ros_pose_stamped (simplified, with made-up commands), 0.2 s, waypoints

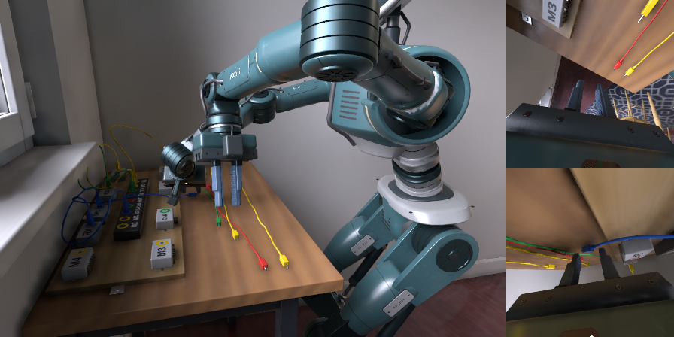R 544 -82 788, 2 -74 -68, 100 3 -1, 34. L 398 283 909, -6 38 -92, -88 -45 -13, 23. Base. Camera 342 861 1155, 2 -95 -30, -100 -2 0
right_pose: {position: {x: 0.5435, y: -0.0817, z: 0.7883}, orientation: {x: 0.635, y: 0.659, z: -0.283, w: 0.286}}
right_gripper: {position: 0.0338}
left_pose: {position: {x: 0.3982, y: 0.2830, z: 0.9090}, orientation: {x: -0.844, y: 0.500, z: 0.124, w: 0.149}}
left_gripper: {position: 0.0228}
base: {forward: 0.0000, left: 0.0000, turn_left: 0.000}

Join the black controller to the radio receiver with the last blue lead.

right_pose: {position: {x: 0.5442, y: -0.0872, z: 0.7888}, orientation: {x: 0.666, y: 0.645, z: -0.273, w: 0.256}}
base: {forward: -0.0001, left: 0.0000, turn_left: 0.000}
